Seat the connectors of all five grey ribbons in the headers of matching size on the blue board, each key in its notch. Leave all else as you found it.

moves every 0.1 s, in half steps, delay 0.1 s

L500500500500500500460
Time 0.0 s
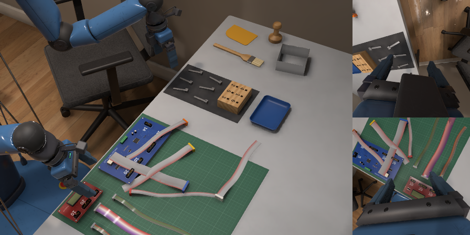C547 R434762431550586508508504400094e332736450 L482763554515599497447511584094e399733551

R499498494498502498500 L503500493501500496460
R494494483495506497500 L509502484500498488460
R488490464491510496500 L515508464498494480500
R482484442486516493500 L523512442496492472460
R478480425481524488500 L527514423495492475469
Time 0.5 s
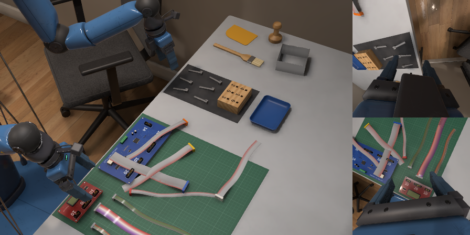C547 R431760424554584498500497400094e329737451 L486765547529596497446519582053e393734549

R475476411478528484500 L530520410492490481500
R475474411478526482500 L529522406491488494500
R477476421480522484500 L527522404492490510500
R483482440485518487500 L525518405496490521500
R488490462490512492500 L523508405498488529500
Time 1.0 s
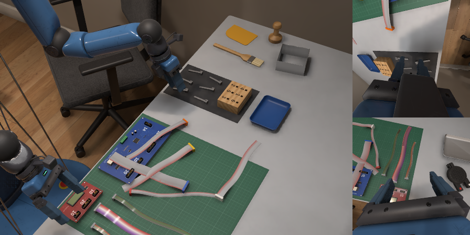C547 R425754403562574472478482404094e323737453 L493770524531595494439525576036e396733544

R494494481495506495500 L520508412500488531500
L517516423504490530500
L510522443506494527500
L505524464505496523500
L500518482503498514500
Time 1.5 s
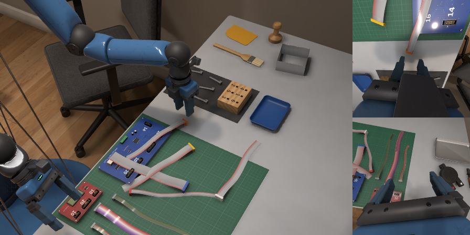C547 R424753399563571468474480406094e321737454 L497776502502600500428502570036e421720531

L499508494
hold
L498500500500500500500
hold
hold
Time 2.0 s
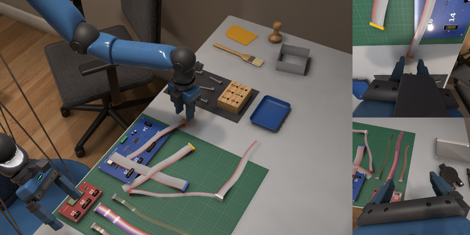C547 R424753400563571467474480406094e321737454 L497777501500600500428500569036e422719530

L502500500498502502500
L502500502488506513500
L502502500480512523500
L502514498475516526500
L501524496475514526500
